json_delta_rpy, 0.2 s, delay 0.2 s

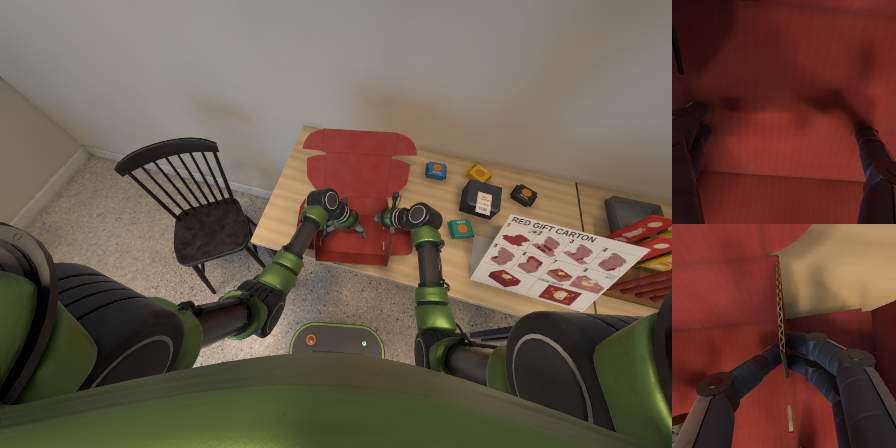R 543 -150 856, 43 -1 -90, -1 -100 0, 0, tips 0 -6 145, 12 8 145, -12 8 147. L 492 -1 816, 0 0 -100, -2 -100 0, 126, tips 0 75 145, 12 -73 146, -12 -74 146. Base. Camera 92 4 1700, 45 3 -89, 7 -100 0

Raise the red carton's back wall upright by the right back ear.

{"right": {"position": {"x": -3.5, "y": -1.3, "z": -10.6}}, "left": {"position": {"x": -0.3, "y": 0.0, "z": 0.2}, "grip": 0.93}}
